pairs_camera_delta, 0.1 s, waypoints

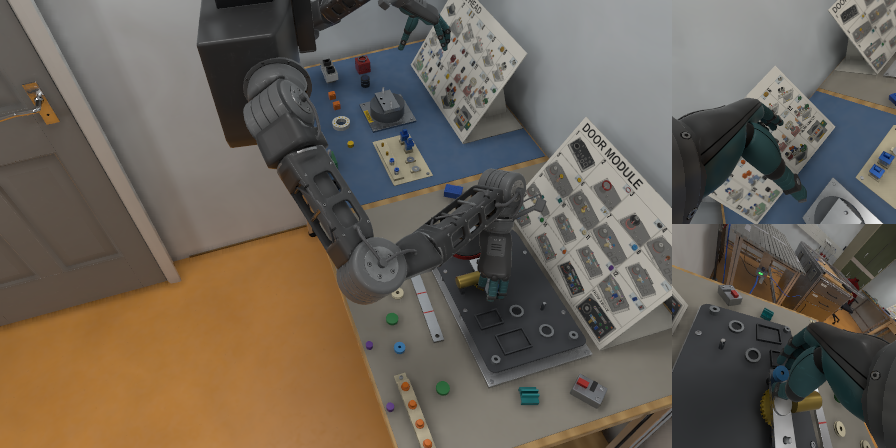R 344 134 1170, 9 65 76, -21 76 -62, 30, tips 15 24 124, 24 69 126, 6 69 126, -10 40 66. L 237 -485 1473, 8 64 76, -99 -2 12, 96, tips 15 12 123, 21 -106 124, 4 -106 125, -13 -107 122. Base. Camera 1097, -8 -63 -77

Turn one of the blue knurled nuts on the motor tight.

R: position x=+0 y=+0 z=+0 rotation rx=-0.2 ry=-1.9 rz=-2.3 grip=+1 thumb thumb_x=+0 thumb_y=+0 thumb_z=+0 index index_x=+0 index_y=+0 index_z=+0 middle middle_x=+0 middle_y=+0 middle_z=-1 ring ring_x=+0 ring_y=+0 ring_z=+0 | L: rotation rx=+0.1 ry=-0.5 rz=-0.6 | base forward=-1 left=+0 turn_left=+0.0
